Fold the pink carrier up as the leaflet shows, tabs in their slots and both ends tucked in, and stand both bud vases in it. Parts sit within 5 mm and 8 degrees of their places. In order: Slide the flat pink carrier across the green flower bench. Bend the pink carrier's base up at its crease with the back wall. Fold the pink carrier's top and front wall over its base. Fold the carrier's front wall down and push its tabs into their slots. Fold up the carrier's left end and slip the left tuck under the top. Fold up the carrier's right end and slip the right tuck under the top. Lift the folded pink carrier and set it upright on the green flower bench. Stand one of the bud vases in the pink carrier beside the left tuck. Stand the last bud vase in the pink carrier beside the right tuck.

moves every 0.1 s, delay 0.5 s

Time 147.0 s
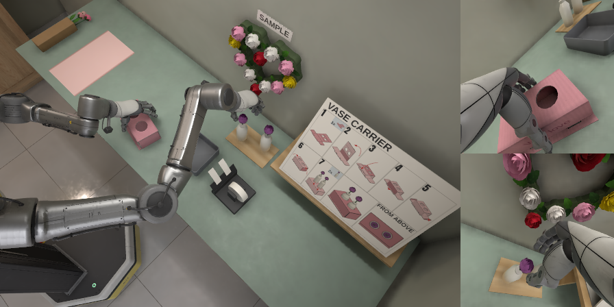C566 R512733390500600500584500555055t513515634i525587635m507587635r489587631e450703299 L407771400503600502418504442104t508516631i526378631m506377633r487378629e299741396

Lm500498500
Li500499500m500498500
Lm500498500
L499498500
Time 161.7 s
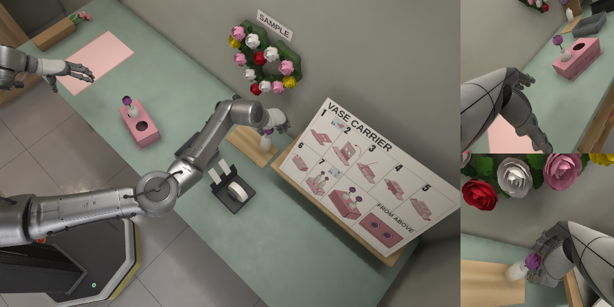C566 R535745379499600500591501542045t514521634i525582635m506582635r489582631e453688300 L345748427510599504407510464104t508519630i526373628m506368632r486371626e231725415

Rt501504500i500495500m500495500r500495500
Rt501504500i500495500m500495500r500495500
Rt501504500i500495500m500495500r500495500
R498498499t501504500i500495500m500495500r500495500
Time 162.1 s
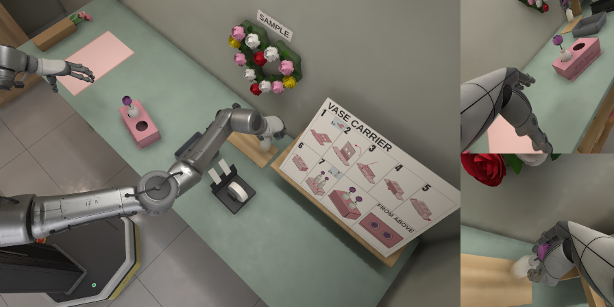C566 R535754379500600500591500542035t514525634i525576635m506576635r489576631e451694303 L345748427510599504407510464104t508519630i526373628m506368632r486371626e231725415

Rt501504500i500495500m500495500r500495500
Rt500499500m500495500r500495500
Ri500500499m500495500r500495500
Rm500494500r500495500
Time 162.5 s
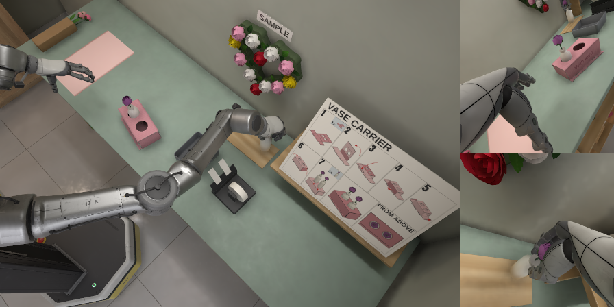C566 R535755379500600500591500542024t515529634i525569636m506569635r489570631e451694303 L345748427510599504407510464104t508519630i526373628m506368632r486371626e231725415

Rt501506499i499496499m500499499r500495500
Rt501514497i499492499m500497498
Rt501514497
Rt501515496i499491497m500495497
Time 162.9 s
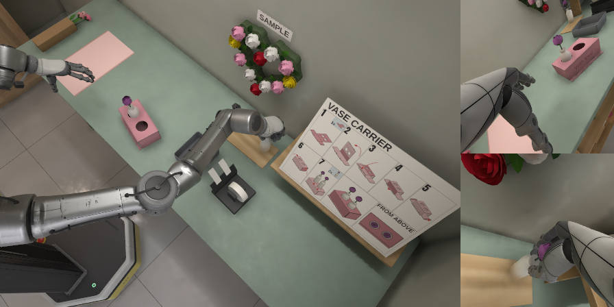C566 R535754379500600500591500542018t515530634i525566636m506564636r489563631e451694303 L345748427510599504407510464104t508519630i526373628m506368632r486371626e231725415

Rt501517495i498489496m500494497
Rt501518495
Rt501518495i498489496
Rt501518495
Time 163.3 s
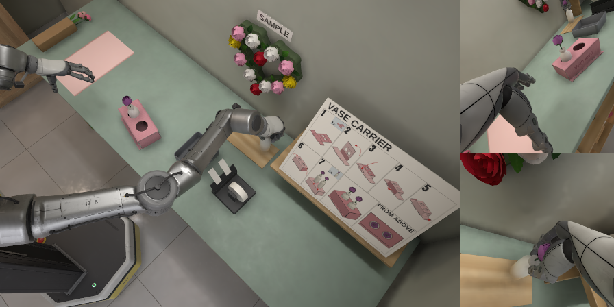C566 R535754379500600500591500542016t515531634i525565636m506563636r489558631e451694303 L345748427510599504407510464104t508519630i526373628m506368632r486371626e231725415

Rt501518495
Rt501518495
Rt501518494m500495498
R497498500t501518494
R496498500t501518495
Rt501518495i498488496
Rt501517495
R498498499t501518495
R498496499t501518495
R498488499t501517495e502493503
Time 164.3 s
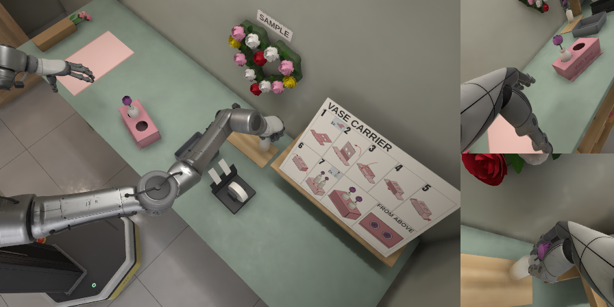C566 R535754379500600500591500542015t516532634i525564636m506562635r489558631e451694303 L345748427510599504407510464104t508519630i526373628m506368632r486371626e231725415

R497478499t501517495i498487495e504488498
R491463500t501519494i498486495e506483490
R481453502t501521493i497485494m500494498
R467457503t501524491i497484493m500493497
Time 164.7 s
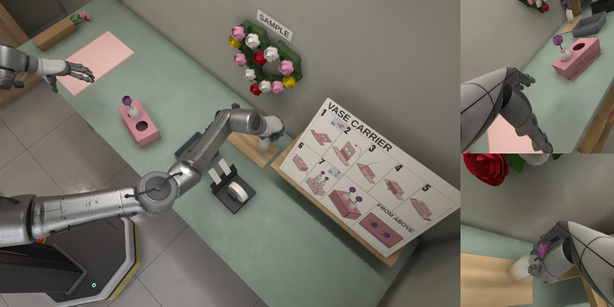C566 R535754379500600500591500542015t516532634i525565636m506562635r489558631e451695302 L345748427510599504407510464104t508519630i526373628m506368632r486371626e231725415

R454470505t501524491i497483493
R446484507500499500500t501523492
R444494507500498500500t501523492
R443499507500497501500t501523492e500503488
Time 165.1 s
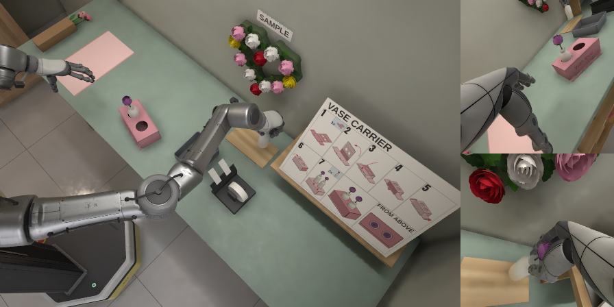C566 R533744379500600500591500542015t516532634i526564636m506562635r489558631e454690298 L345748427510599504407510464104t508519630i526373628m506368632r486371626e231725415

R443499507499497501500t501523492e500501494
R442499507499497501500t501523492e499504498
R442499508500497501500t501523492e499505503
R442499508500497501500t501523492
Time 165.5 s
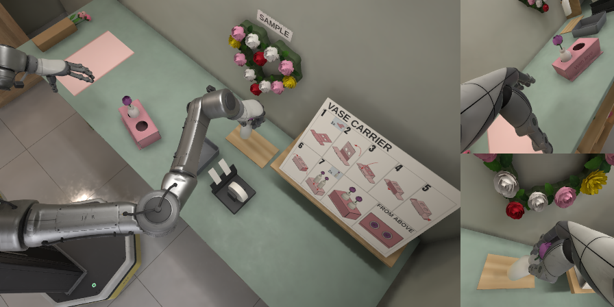C566 R513733381502600500590498543014t516533634i525565636m507562636r489558631e456686287 L345748427510599504407510464104t508519630i526373628m506368632r486371626e231725415

R442500507499497501500t501523492
R443499507499497500500t501523492
R443499507499497500500t501523492m499494497
R442499508500497500500t501523492e496509520
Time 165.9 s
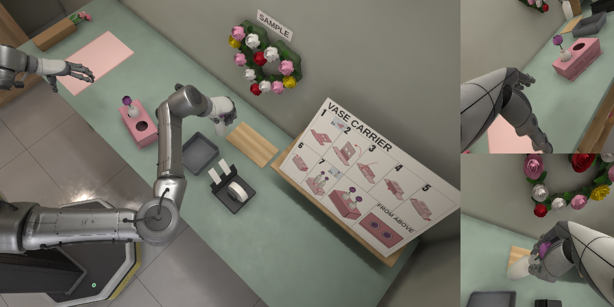C566 R489733384502600500589498546014t516533634i525565636m507562636r489558631e456687282 L345748427510599504407510464104t508519630i526373628m506368632r486371626e231725415

R442499508500497500500t501523492e495509523
R442499508499497500500t501523492e493511528
R442499507499497501500t500523492m500495498e491513530
R442499507500497501500t500523492e490512531
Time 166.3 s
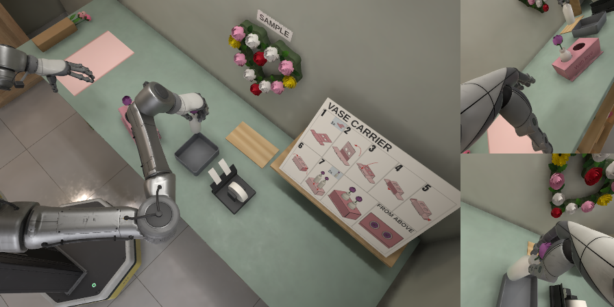C566 R465733387503600500587497550014t516533634i525565636m507562635r489558631e456690284 L345748427510599504407510464104t508519630i526373628m506368632r486371626e231725415

R442500507500497500500t500523492i497482493
R443504508t500523492e487507538
R448508507499499500500t500523492e490494537
R468505504t500523492e494492524
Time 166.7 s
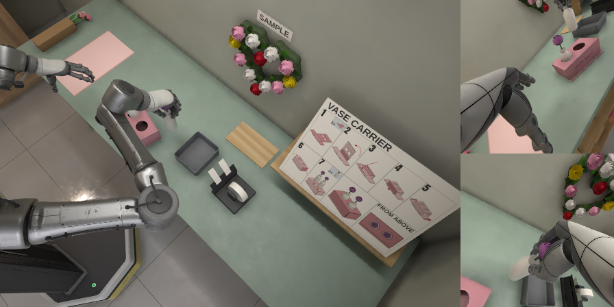C566 R441733390504600500585497553014t516533634i525565636m506562635r489558631e453695293 L345748427510599504407510464104t508519630i526373628m506368632r486371626e231725415

R488500500t500523492e498496509
Rt500523492e500499501
Rt499523492
Rt499523492
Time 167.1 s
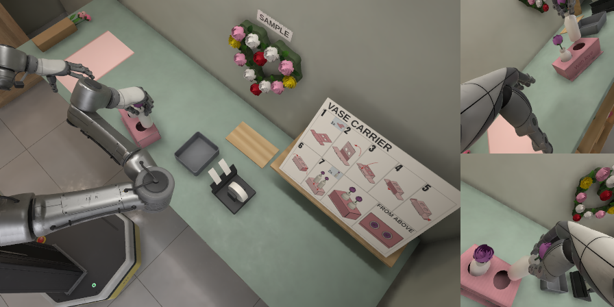C566 R417735393504600501583496556014t516533634i524565636m506562635r489558631e449699307 L344748427510599504407510464104t508519630i526373628m506368632r486371626e231725415

Rt499522492
R500500500t499522492
R501500500t499522492i498481492
Rt499522492
